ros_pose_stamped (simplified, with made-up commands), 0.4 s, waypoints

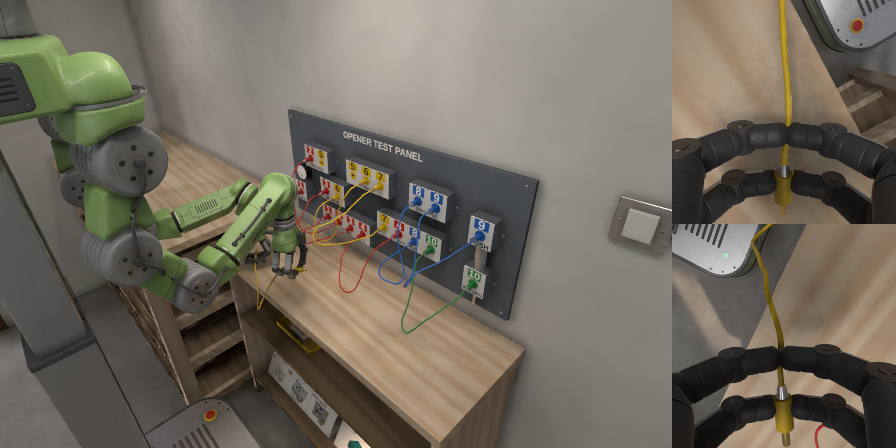R 413 -133 124, 0 -2 -100, 87 48 -1, 0, tips 19 -9 130, 18 5 131, -18 11 129, -18 -12 129. L 435 121 20, 0 0 -100, -84 54 0, 0, tips 19 7 130, 18 -5 130, -18 -11 130, -18 12 130. Base. Camera -50 -914 805, 54 67 -51, 76 -65 -6
right_pose: {position: {x: 0.4134, y: -0.1335, z: 0.1236}, orientation: {x: 0.508, y: 0.862, z: -0.007, w: 0.006}}
right_gripper: {position: 0.0000}
right_thumb: {thumb_x: 0.0186, thumb_y: -0.0085, thumb_z: 0.1304}
right_index: {index_x: 0.0184, index_y: 0.0046, index_z: 0.1310}
right_middle: {middle_x: -0.0184, middle_y: 0.0107, middle_z: 0.1292}
right_ring: {ring_x: -0.0184, ring_y: -0.0123, ring_z: 0.1294}
left_pose: {position: {x: 0.4348, y: 0.1212, z: 0.0199}, orientation: {x: -0.477, y: 0.879, z: 0.002, w: 0.001}}
left_gripper: {position: 0.0000}
left_thumb: {thumb_x: 0.0186, thumb_y: 0.0069, thumb_z: 0.1303}
left_index: {index_x: 0.0184, index_y: -0.0046, index_z: 0.1301}
left_middle: {middle_x: -0.0184, middle_y: -0.0113, middle_z: 0.1298}
left_ring: {ring_x: -0.0184, ring_y: 0.0117, ring_z: 0.1300}
base: {forward: 0.0000, left: 0.0000, turn_left: 0.000}

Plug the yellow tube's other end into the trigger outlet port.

right_pose: {position: {x: 0.4160, y: -0.0752, z: 0.1583}, orientation: {x: 0.275, y: 0.960, z: -0.027, w: 0.037}}
right_thumb: {thumb_x: 0.0186, thumb_y: 0.0012, thumb_z: 0.1239}
right_index: {index_x: 0.0184, index_y: -0.0099, index_z: 0.1205}
right_middle: {middle_x: -0.0184, middle_y: -0.0025, middle_z: 0.1220}
right_ring: {ring_x: -0.0184, ring_y: 0.0027, ring_z: 0.1214}
left_pose: {position: {x: 0.4274, y: 0.1263, z: 0.0912}, orientation: {x: -0.377, y: 0.926, z: 0.007, w: 0.013}}
left_thumb: {thumb_x: 0.0186, thumb_y: -0.0022, thumb_z: 0.1240}
left_index: {index_x: 0.0184, index_y: 0.0100, index_z: 0.1205}
left_middle: {middle_x: -0.0184, middle_y: 0.0030, middle_z: 0.1216}
left_ring: {ring_x: -0.0184, ring_y: -0.0028, ring_z: 0.1217}
